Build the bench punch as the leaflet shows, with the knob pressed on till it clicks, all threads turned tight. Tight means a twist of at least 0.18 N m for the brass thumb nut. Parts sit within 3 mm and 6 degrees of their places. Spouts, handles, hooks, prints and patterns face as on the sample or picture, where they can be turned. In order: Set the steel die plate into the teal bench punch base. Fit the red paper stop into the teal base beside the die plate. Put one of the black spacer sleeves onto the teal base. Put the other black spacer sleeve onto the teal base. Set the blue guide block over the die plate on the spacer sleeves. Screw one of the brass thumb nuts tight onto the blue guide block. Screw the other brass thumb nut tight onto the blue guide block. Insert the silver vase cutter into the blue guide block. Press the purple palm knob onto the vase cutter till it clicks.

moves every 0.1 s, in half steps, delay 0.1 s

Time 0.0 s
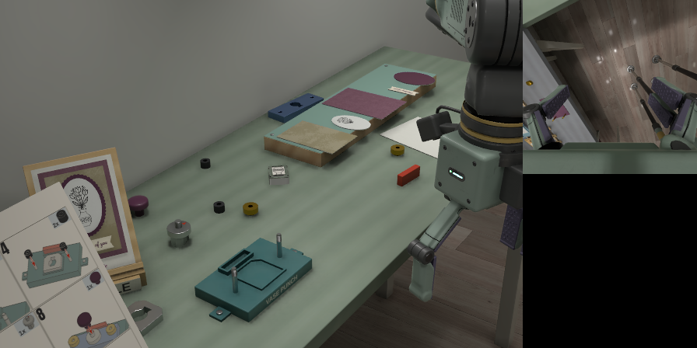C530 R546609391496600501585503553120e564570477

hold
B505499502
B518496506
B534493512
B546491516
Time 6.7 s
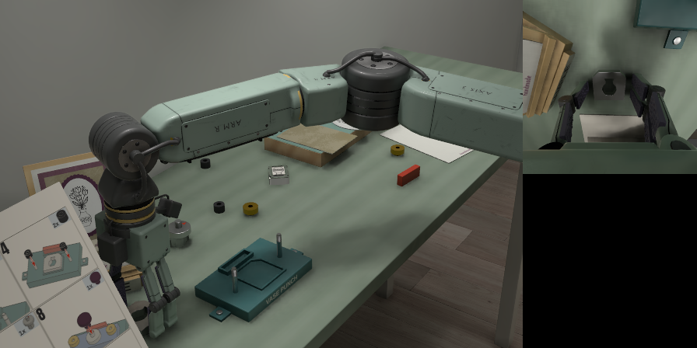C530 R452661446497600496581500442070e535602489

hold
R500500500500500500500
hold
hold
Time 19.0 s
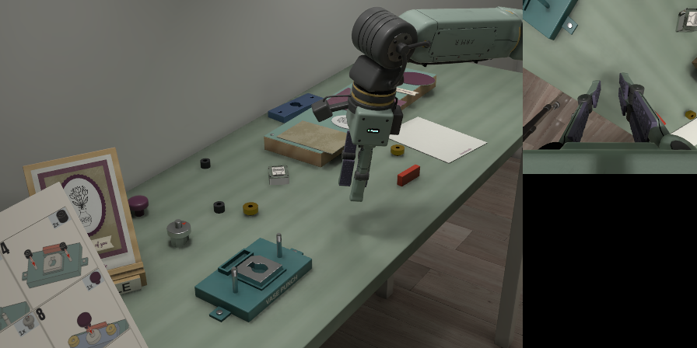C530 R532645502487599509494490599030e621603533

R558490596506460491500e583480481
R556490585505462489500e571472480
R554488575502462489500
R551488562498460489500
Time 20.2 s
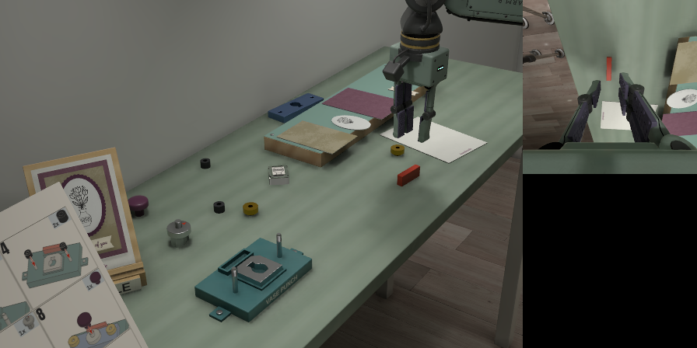C530 R561642539500600500428500570030e649594524

R496512498
R499508498
hold
R500502500
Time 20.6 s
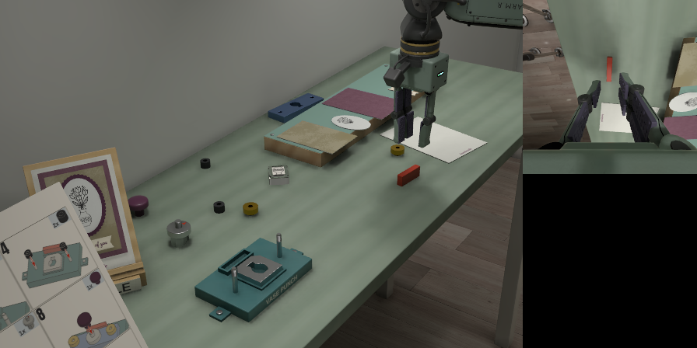C530 R560644539500600500428500569030e649595524

hold
hold
R499506498
R499516498500502500500
R496530498500506500500
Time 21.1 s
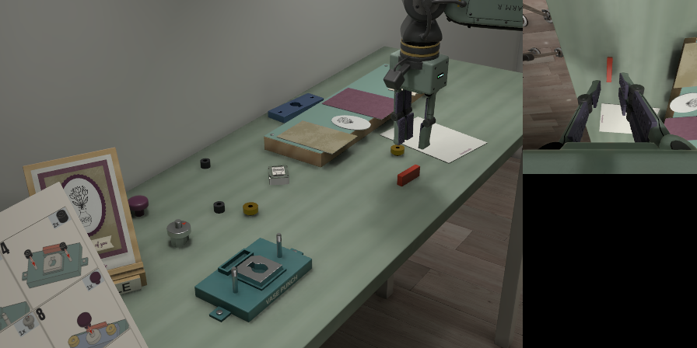C530 R560645539500600500428500569030e649595524

R496538498500508500500
R497540495500506500500
R497540495
R495536496
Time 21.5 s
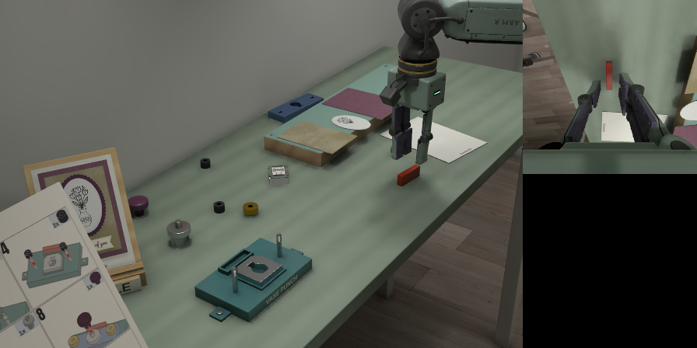C530 R559654538500600500431500573030e649599525

R495532496
R495522496
R498516497
hold
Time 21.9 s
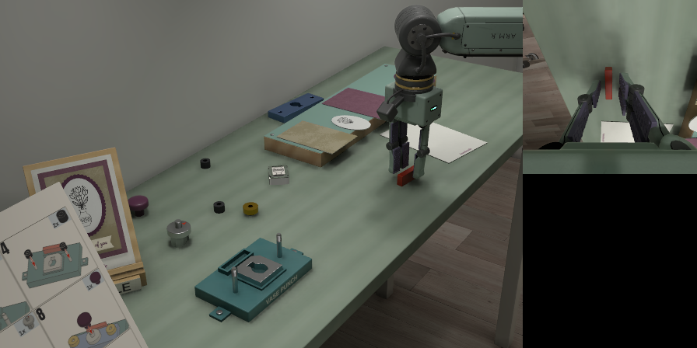C530 R559659537500600500431500573030e648601526

hold
R500500500
R500500500500500500470
hold
hold
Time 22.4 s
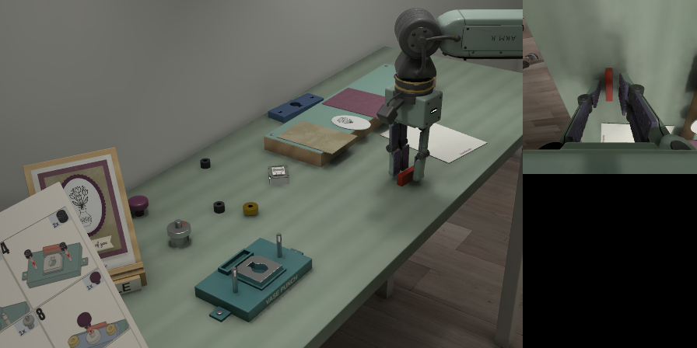C530 R559659537500600500431500573027e648602526

hold
hold
hold
hold
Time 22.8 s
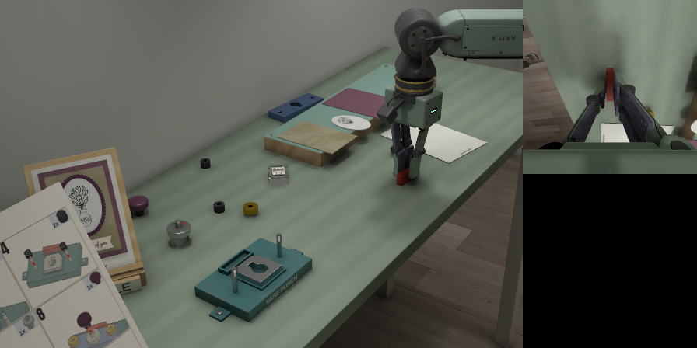C530 R559659537500600500431500573011e648602526

hold
hold
hold
R500494500
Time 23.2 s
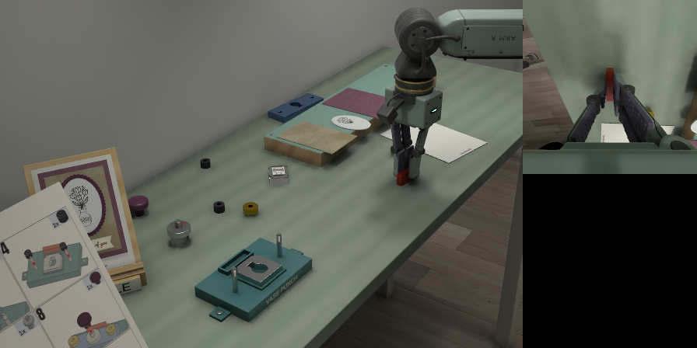C530 R559659537500600500431500573011e648602526

R500486500
R499472498
R497466492
R490470478500498500500
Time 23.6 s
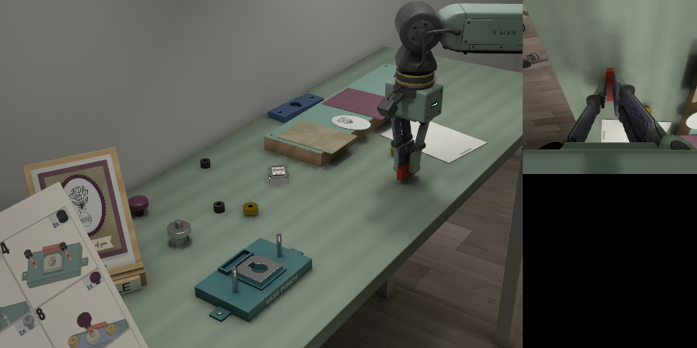C530 R558654536500600500431500573010e648599525

R483482463500496500500
R468498444499494498500
R454510430499494498500
R437512419500494500500
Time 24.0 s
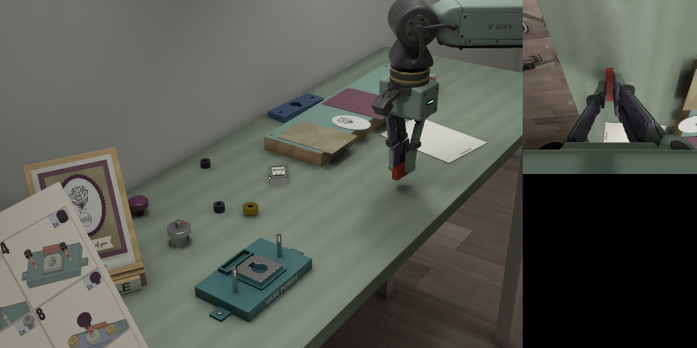C530 R552653526501600500429500570010e642597527

R425504420498494501500
R417494425498496501500
R411486427500496500500
R412482429
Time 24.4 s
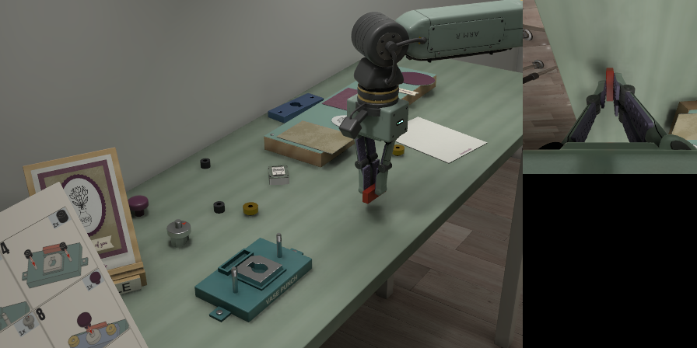C530 R536653510501600500426500568010e623594531

R409480428499496503500
R408482426
R406484428498496501500
R409486431500496500500
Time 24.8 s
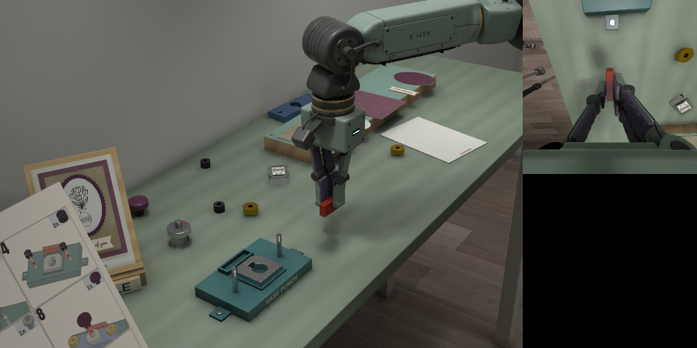C530 R517649495500600500425500566010e600591531

R406486430
R407490432501496502500
R405492433499496503500
R413494440499496503500e406506459
